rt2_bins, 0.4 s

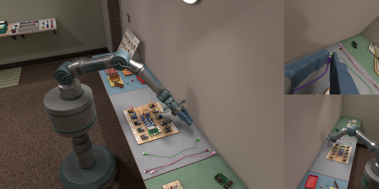R 473 -740 87, 10 -87 -48, -95 -23 21, 9. Base. Camera -439 -1294 1063, 54 60 -58, 73 -68 -3

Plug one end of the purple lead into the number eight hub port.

0 110 163 189 144 127 115 237 128 128 128
